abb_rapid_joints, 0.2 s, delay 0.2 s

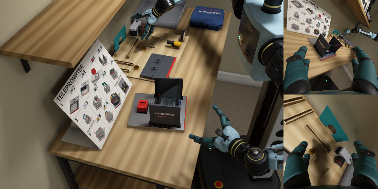R joints 76 89 -93 109 45 -46 99, 527 -482 154, 64 -24 -73, 34 -77 55, 112, tips 19 -65 131, 19 65 131, -19 65 131, -19 -65 131. L joints 107 133 -129 125 -30 59 -157, 313 292 215, 48 -85 -20, -68 -51 53, 112, tips 19 66 131, 19 -66 131, -19 -66 131, -19 66 131. Torso joints 703. Base. Camera 521 958 1024, 1 -72 -69, -100 3 -5
T_ROB_R: MoveAbsJ [75.8,88.9,-92.8,109.4,44.8,-46.0,99.2], vmax, fine, tool0;
T_ROB_R: g_MoveTo 111.7;
T_ROB_R: Set_thumb [18.5,-65.0,131.2];
T_ROB_R: Set_index [18.6,65.0,131.3];
T_ROB_R: Set_middle [-18.6,65.1,130.9];
T_ROB_R: Set_ring [-18.6,-65.3,131.0];
T_ROB_L: MoveAbsJ [106.8,132.5,-129.1,125.2,-30.3,59.0,-157.0], vmax, fine, tool0;
T_ROB_L: g_MoveTo 111.7;
T_ROB_L: Set_thumb [18.6,66.0,131.1];
T_ROB_L: Set_index [18.6,-66.1,131.0];
T_ROB_L: Set_middle [-18.6,-66.1,131.0];
T_ROB_L: Set_ring [-18.6,66.1,131.1];
Set_torso [702.7];
Set_base [0.0,0.0,0.0];

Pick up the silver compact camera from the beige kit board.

T_ROB_R: MoveAbsJ [72.4,89.9,-93.3,95.6,54.5,-34.4,114.5], vmax, fine, tool0;
T_ROB_R: g_MoveTo 111.4;
T_ROB_R: Set_thumb [18.5,-65.4,130.9];
T_ROB_R: Set_index [18.6,64.9,131.3];
T_ROB_R: Set_middle [-18.6,64.4,131.0];
T_ROB_R: Set_ring [-18.6,-64.7,130.9];
T_ROB_L: Set_thumb [18.6,66.1,131.0];
T_ROB_L: Set_ring [-18.6,66.1,131.0];
